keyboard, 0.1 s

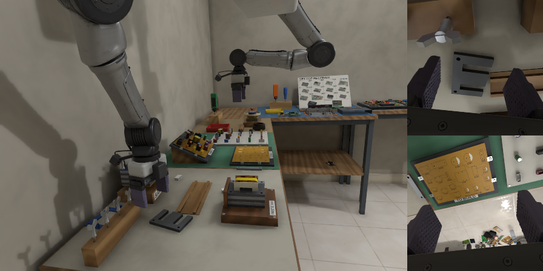R 153 126 1125, 0 100 0, 30 0 95, 94. L -160 309 606, 0 100 0, 49 0 87, 78. Base. Camera 379, -2 25 97, 100 7 0

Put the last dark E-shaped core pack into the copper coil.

L> d1 f6
